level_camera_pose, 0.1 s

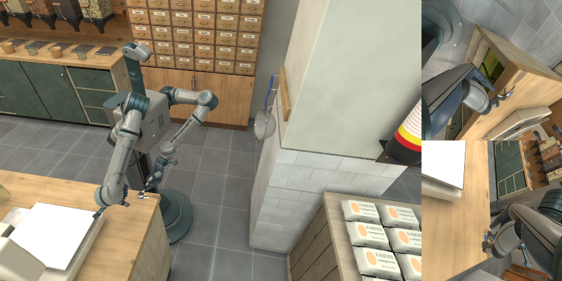R -364 892 557, 31 94 15, -65 10 76, 17, tips 15 22 122, 15 72 123, 6 37 87, -8 32 78, -18 32 70. L -309 991 703, -55 0 -83, 1 -100 -1, 3, tips 15 -32 122, 16 -63 122, 6 -36 86, -9 -31 79, -18 -32 70. Camera 1897, 1 68 73, 100 -2 0
R409723389531594515435510576017t500500500i500500500m500500500r500500500l500500500 L423748426445500417501400499003t500500500i500500500m500500500r500500500l500500500

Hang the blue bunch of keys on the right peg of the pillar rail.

Rm500500499 L421748424444500417501400499003r500500499l501500500
